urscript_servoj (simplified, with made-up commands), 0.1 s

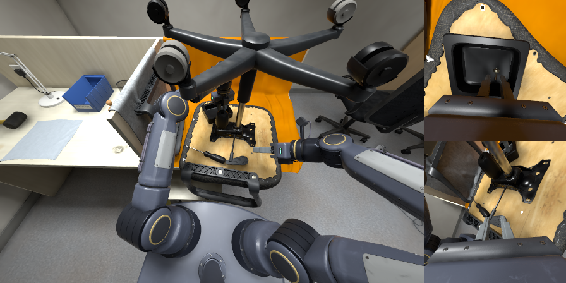R joints -40 -9 -42 131 32 41 -50, 353 -122 195, 32 69 -64, 48 -71 -52, 24. L joints -10 67 25 38 -41 89 -122, 638 48 105, -2 0 -100, 51 -86 -1, 20. Torso joints 395. Base. Head 9 54. Camera 44 10 649, 57 9 -81, 15 -99 0
right: servoj([-0.7030, -0.1533, -0.7293, 2.2798, 0.5596, 0.7152, -0.8696])
right: rq_move(200)
left: servoj([-0.1825, 1.1646, 0.4390, 0.6572, -0.7141, 1.5516, -2.1239])
left: rq_move(208)
set_torso([0.395])
set_base([0.000, 0.000, 0.0000])
set_head([0.1510, 0.9505])

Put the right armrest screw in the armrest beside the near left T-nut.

left: servoj([-0.1800, 1.1641, 0.4387, 0.6638, -0.7142, 1.5458, -2.1228])
set_head([0.1495, 0.9506])
